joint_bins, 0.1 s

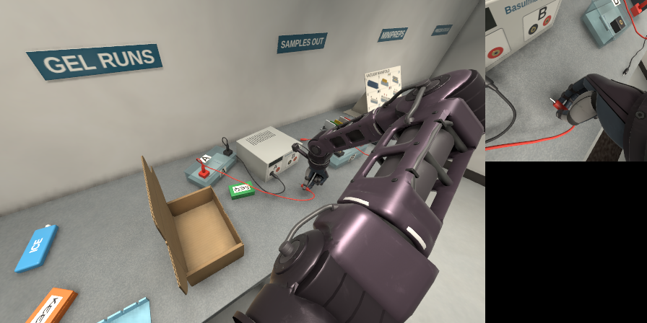R joints 23 117 -72 101 98 -43 89, 199 -556 47, 4 44 -90, -16 -88 -44, 8, tips 12 27 104, 20 48 105, 5 48 105, -9 36 47, -18 35 42. Torso joints 663. Base. Head -50 40. Camera 104 -69 543, 49 -58 -65, -77 -64 0

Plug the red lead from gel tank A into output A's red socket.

127 124 134 124 128 123 128 0 128 128 128 128 128 128 128 128 128 128 128 128 128 128 128 128 128 128 128 128 128
